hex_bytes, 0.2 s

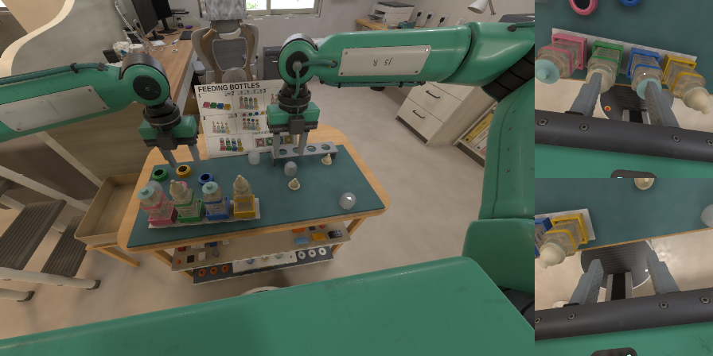R 57 318 361, 1 100 -9, 99 1 16, 54. L -223 341 346, -1 100 0, 99 1 11, 54. Base. Camera 1278, 0 76 64, 100 0 0

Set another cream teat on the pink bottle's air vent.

807AA683880384980081885FA86902800800800824800800800
